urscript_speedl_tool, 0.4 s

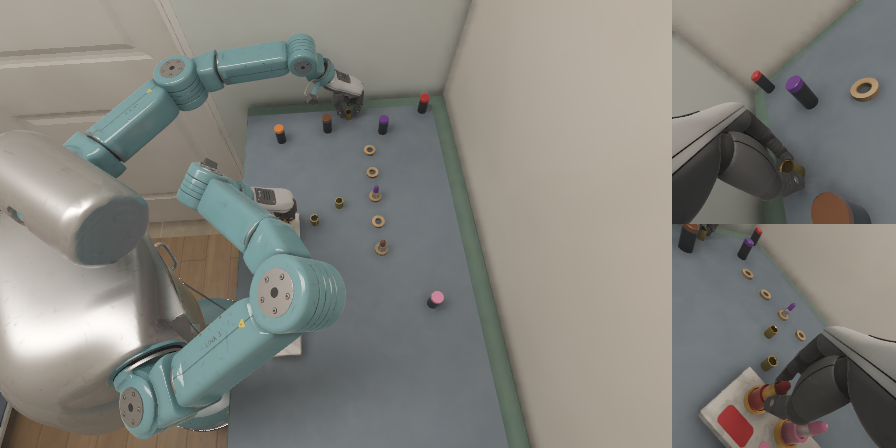R -141 716 361, 0 100 0, 97 0 23, 7, tips 15 32 125, 15 64 126, 7 44 63. L 12 768 710, 0 100 0, -97 0 -23, 6, tips 15 -31 125, 15 -62 126, 7 -43 74. Base. Camera 799, -3 90 44, 100 3 0

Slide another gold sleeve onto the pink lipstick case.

speedl(in_tool([-0.004, 0.007, -0.069, 0.00, 0.00, 0.00]), a=5) # right
rq_move(211) # right
set_thumb([0.000, -0.025, 0.001]) # right
set_index([0.000, 0.022, 0.001]) # right
set_middle([0.000, 0.001, 0.008]) # right
speedl(in_tool([-0.007, 0.037, -0.083, 0.00, 0.00, 0.04]), a=5) # left
rq_move(255) # left
set_thumb([0.002, -0.024, -0.009]) # left
set_index([0.004, 0.025, -0.009]) # left
set_middle([0.000, 0.000, -0.010]) # left
set_base([0.000, 0.000, 0.000])
